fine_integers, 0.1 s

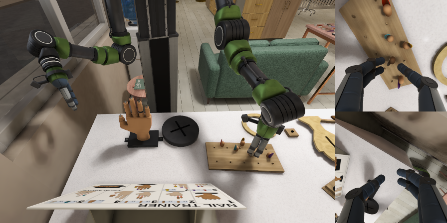R 353 -450 173, 20 7 -98, -92 -33 -21, 25, tips 0 -22 146, 12 21 147, -12 21 147. L 672 193 59, 9 -10 -99, -63 77 -13, 27, tips 0 22 145, 12 -22 146, -12 -22 146. Camera 920 -194 584, -70 16 -69, 26 97 -3
35283,-44998,17333,-24236,17116,-1804,2547,0,-2186,14574,1151,2071,14651,-1151,2071,14651,67152,19322,5857,-10403,29094,-1966,2728,0,2238,14509,1151,-2162,14628,-1151,-2237,14605

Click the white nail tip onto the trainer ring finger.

35286,-44986,17341,-24237,17117,-1805,2568,0,-2170,14591,1152,2062,14668,-1152,2062,14668,67118,19272,4109,-10195,29137,-2131,2424,0,2024,14506,1151,-1977,14620,-1152,-2045,14594
